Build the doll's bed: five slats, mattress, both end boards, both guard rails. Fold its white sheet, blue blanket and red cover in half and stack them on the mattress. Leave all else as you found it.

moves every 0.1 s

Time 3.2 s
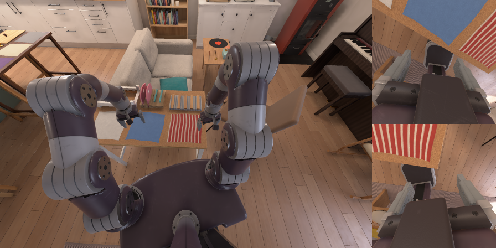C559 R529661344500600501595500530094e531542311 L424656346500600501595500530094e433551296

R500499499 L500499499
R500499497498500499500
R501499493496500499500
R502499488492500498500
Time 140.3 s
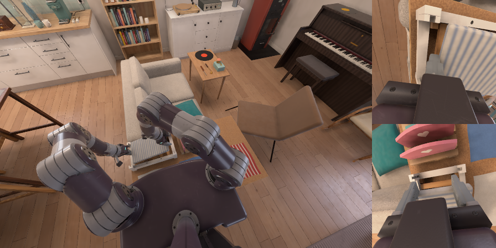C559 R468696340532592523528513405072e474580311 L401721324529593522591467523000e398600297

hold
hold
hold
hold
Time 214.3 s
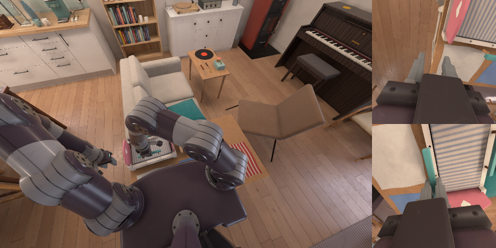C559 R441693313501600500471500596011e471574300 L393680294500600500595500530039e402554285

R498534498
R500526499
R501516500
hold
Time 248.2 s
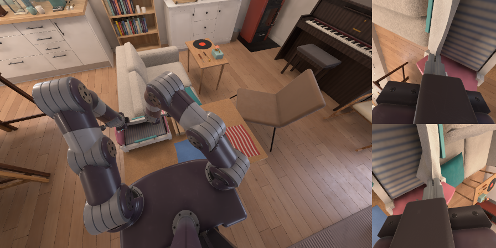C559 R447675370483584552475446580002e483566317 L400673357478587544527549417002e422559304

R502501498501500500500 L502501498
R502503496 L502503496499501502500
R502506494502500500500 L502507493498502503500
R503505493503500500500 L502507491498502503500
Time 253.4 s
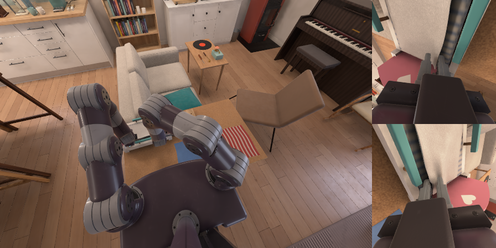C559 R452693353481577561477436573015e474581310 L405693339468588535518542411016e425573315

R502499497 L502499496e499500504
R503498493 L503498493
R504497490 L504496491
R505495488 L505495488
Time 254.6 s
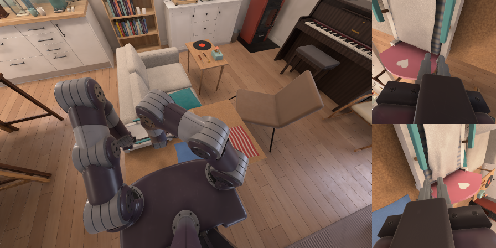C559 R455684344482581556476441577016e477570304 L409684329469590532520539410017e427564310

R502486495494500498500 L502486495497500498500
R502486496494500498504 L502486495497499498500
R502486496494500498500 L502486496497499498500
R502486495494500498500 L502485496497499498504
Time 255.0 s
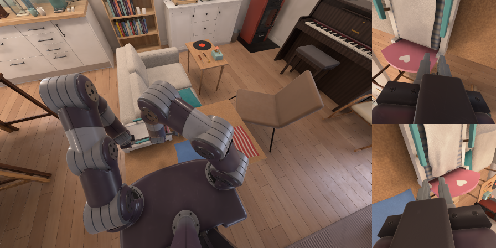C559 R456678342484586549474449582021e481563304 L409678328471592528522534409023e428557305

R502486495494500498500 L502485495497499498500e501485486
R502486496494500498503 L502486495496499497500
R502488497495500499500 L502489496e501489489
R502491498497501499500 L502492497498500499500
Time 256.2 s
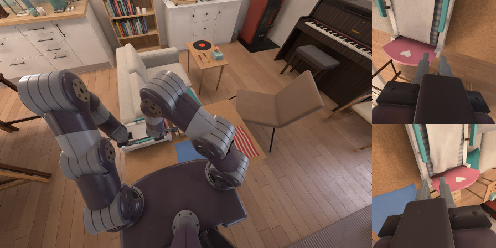C559 R456672340487590542473456586024e485555303 L410672326474594523524529407023e429550299

R508499497498500500500 L508499497499499499503
R516499495496500499505 L516499494497499498506
R526498492495500498500 L525498492495499497500
R533498490494500498504 L531498490493499496504
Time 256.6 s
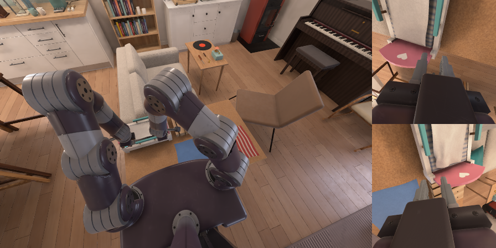C559 R462672339488592537472461588029e488553304 L416672324477595519526525407029e433549298

R535498490493500498500 L534498488493499496500
R536498489492500497503 L535498488493499496504
R536499489492500497500 L535499488493499495500
R535499490492500498504 L535500489492499495503
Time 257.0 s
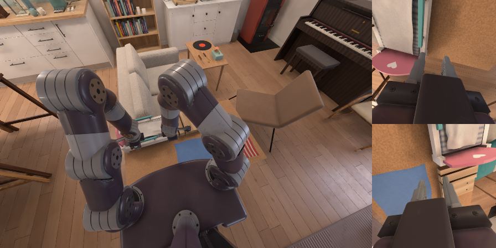C559 R475671335491595529471470591036e497549305 L428671320481598510528515405037e441547298

R535500490493500498500 L534501489493499495500
R536501490493500497500 L535502491495499495500
R536503491494500497500 L535503492497499496500
R534504492496499498504 L534504492498499497504
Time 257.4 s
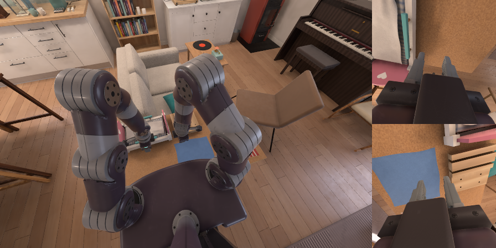C559 R491672331494598517470482594040e506548307 L444672317487599501530505405040e450548298

R535505492496499498500 L534505493499499497500
R535506492496500498500 L534506493500499497500
R535506493496499498500 L534507494500499497500
R535506493497499498504 L534507495500499496505
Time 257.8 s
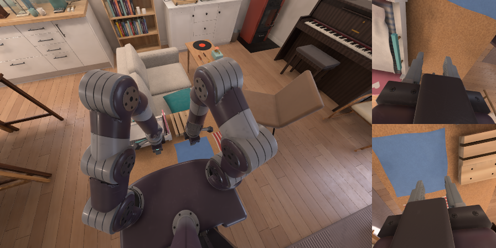C559 R506674328495599511468488594044e516549307 L459674314490600500532504405044e459549298

R534506493497499498500 L533506495500499496500
R534506493496499498500 L533506494500499497500
R534506493496499498500 L533507494499499497500
R534506493497499498504 L533507495499499496504
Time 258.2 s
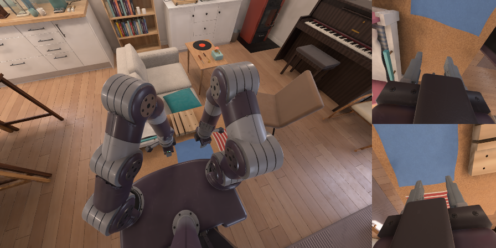C559 R521676325497600506467494594048e525551308 L473677313494600500534502406049e468552297

R534506493497499497500 L534507495500499496500
R533506494497500497500 L533506495
R527505495497500498500 L526504495500500497500
R519504496498500498500 L519503496
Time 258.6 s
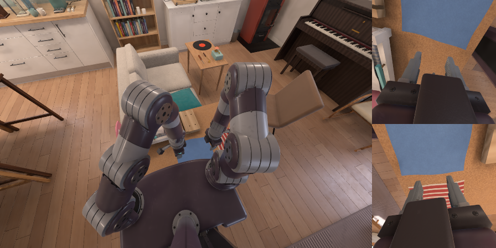C559 R534679323498600501466499594052e534553311 L486679311498600500535500406053e476555295

R510502497 L510502498
hold
hold
hold
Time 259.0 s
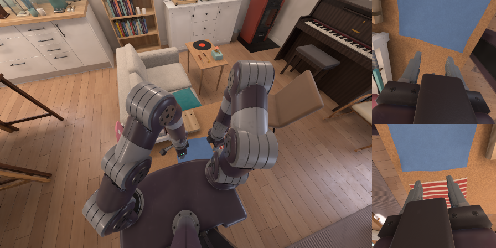C559 R537680323500600500466500594052e536553313 L489680310499600500535500406053e478556295

hold
hold
L499499499
R498499499 L498499499
R497499499 L497499499
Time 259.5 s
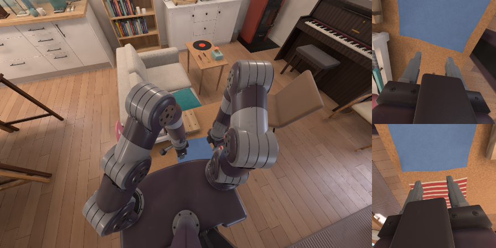C559 R537680323500600500466500594052e536553314 L489680310499600500535500406053e478556295

hold
hold
hold
R500506498 L500506498
R501513498500499500500 L500514498
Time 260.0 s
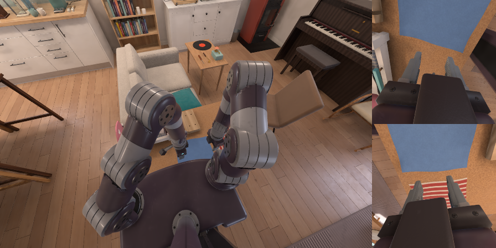C559 R536680323500600500466500594052e535554313 L488680311499600500535500406053e478556295

R501521498 L500522498500499500500
R501527498 L501527499
R502530498 L502530499
R502530498 L501531498
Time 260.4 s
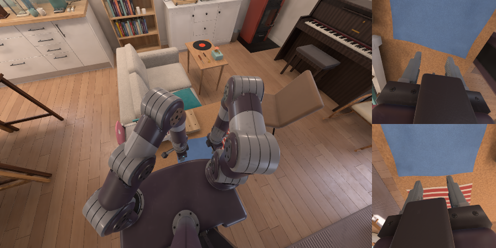C559 R537692322500600500465500594052e536566313 L489692310499600499535500406053e483566301

R502530498 L501531498
R501529498 L500530498
R500523499 L500524499
R500517500 L500517499
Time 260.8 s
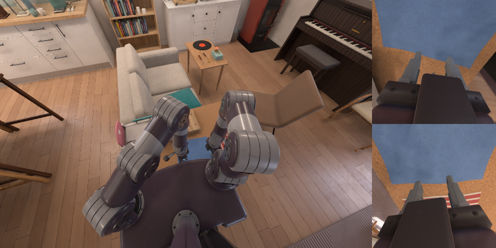C559 R538705322500600500465500594052e537578313 L490705310499600499535499406053e486578306

R500514499 L499514499
R500513499 L499514499
R499513500500500499500 L500514499
R499512500 L500513499
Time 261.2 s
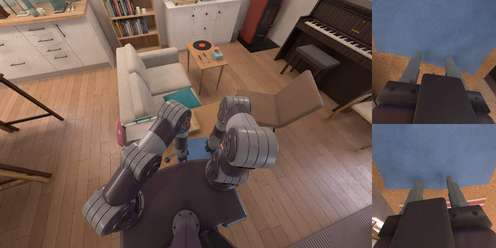C559 R538711322501600499465501594052e537585315 L490711310499600499535500406053e488584307

R500507500 L499508499
hold
hold
hold
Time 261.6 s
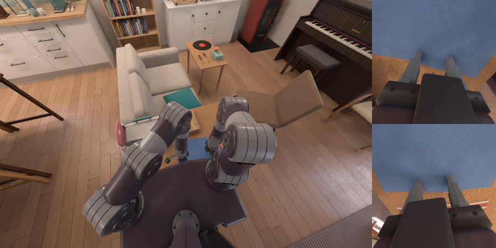C559 R538713322501600499465501594052e537587315 L490714310499600500535500406053e488587308

hold
hold
R500500498
hold
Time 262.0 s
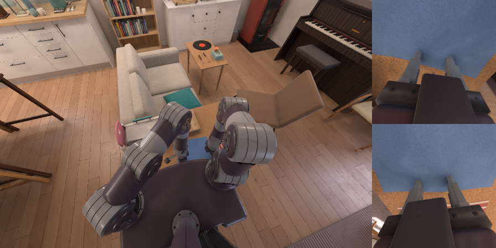C559 R538714322501600499465501594052e537587315 L490714310499600500535500406053e488587308

R499499498
hold
hold
R499499499500500500500
R500501499 L500501499
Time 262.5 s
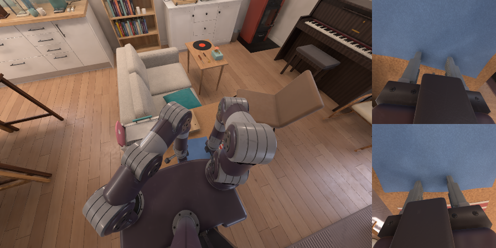C559 R538713322501600499465501594052e537587315 L490714310499600500535500406053e488587308

R500502499 L500502499
R499502499 L499502499
R499502500 L499502499
R499502499 L499503499
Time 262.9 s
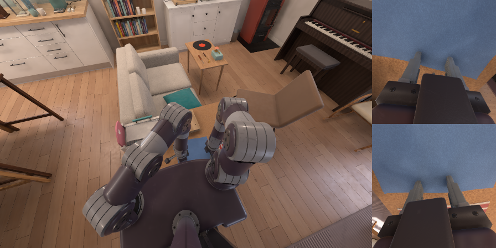C559 R538714322501600499465501594052e536587316 L490714310499600500535500406053e488587308

hold
hold
R499502499
L499502499
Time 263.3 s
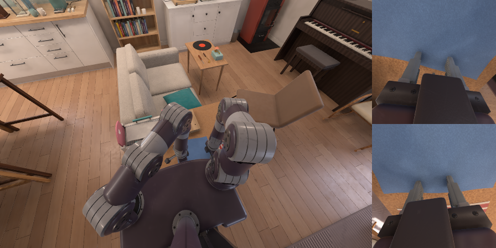C559 R538714322501600500465501594052e537588316 L490714310499600500535500406053e489587308

hold
hold
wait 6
R499502500
R499502500500500499500 L499502499500500500500
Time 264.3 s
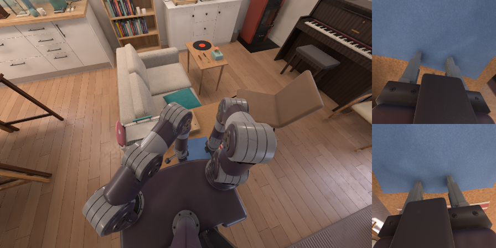C559 R538714322501600500465501594052e537588316 L490714310499600500535501406053e489587308

hold
hold
hold
R500502500500500500503
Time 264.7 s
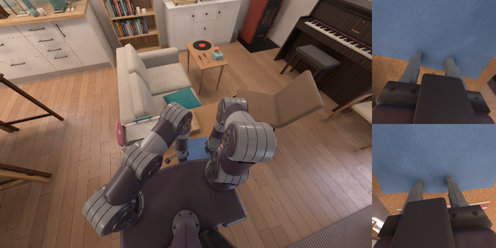C559 R538714322502600500465500594052e537588316 L490714310499600500535501406053e489587308

R500502500500500500503 L499503499
hold
hold
R499502501500500500497
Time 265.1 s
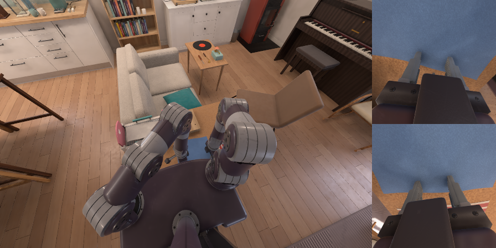C559 R539714322501600500465500594052e537588316 L490714310499600500535501406053e489587308

R499502500
hold
hold
hold
L499502499
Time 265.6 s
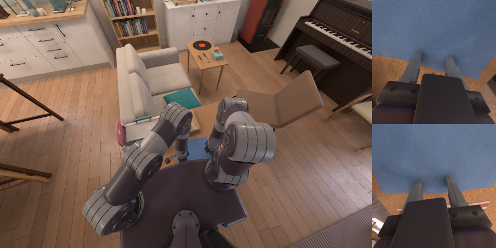C559 R539714322501600500465500594051e537588316 L490714310499600500535501406053e489587308

R499502500499500499497 L499502499500500500495
R499500500 L499503499
R500500499500500500500
hold
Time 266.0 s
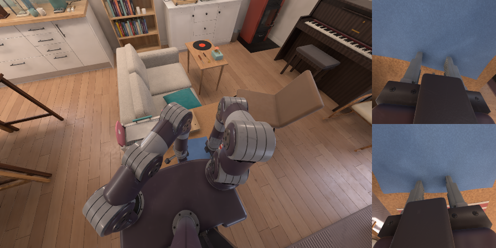C559 R539714322501600500465500594048e537587317 L490714310499600500535501406049e489587308

R500501499500500500495 L499502500500500500495
R499501499
R499501499500500500497 L499502500500500500497
hold
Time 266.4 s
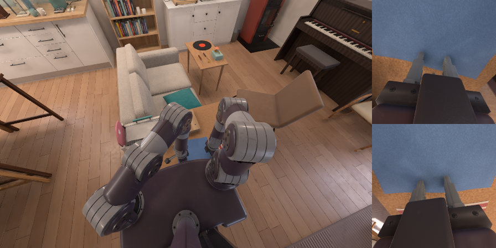C559 R538714322501600501465500594041e537588316 L490714310499600501535501406042e489587308

R500502499499500500496 L499502499500500500496
hold
R499502498500500499494 L499502499500500500494
hold
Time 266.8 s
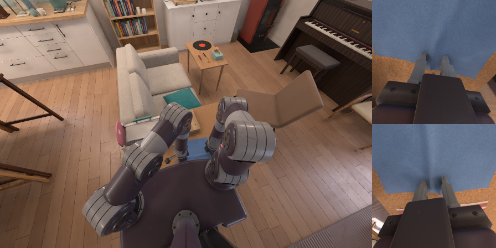C559 R538714323502600501465500594032e537588317 L490714310500600501535501406033e489587308

R500502497499500500494 L499502499500500500494
hold
R499501497500500500494 L499502499500500500494
hold
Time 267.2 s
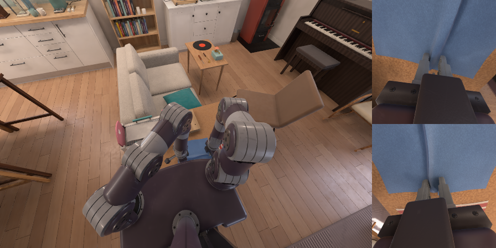C559 R538714322501600501465500594022e537588316 L490714310500600501535501406022e489587308

R500502498499500500494 L499502499500500500493
hold
R499501499500500500494 L499502499499500500494
hold
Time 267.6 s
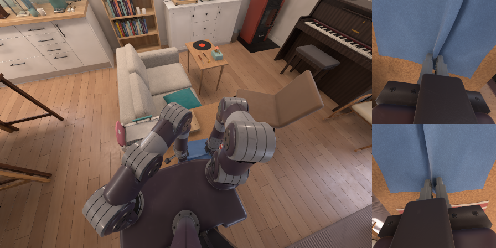C559 R538714322501600500465500594012e537588316 L490714310500600500535500406011e489587308

R500502499500500499496 L499502499500500500497
hold
hold
R500501499
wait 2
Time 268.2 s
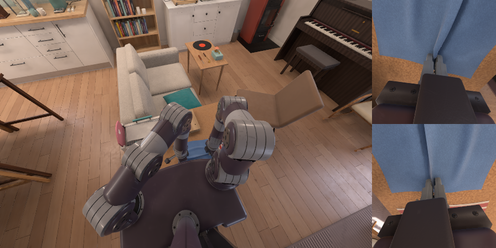C559 R539714322502600500465501594007e537587318 L490714310500600501535501406008e489587308

R499502499
hold
hold
R500501499
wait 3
R499502499
hold
L499503499
hold
R500501499 L499502499
hold
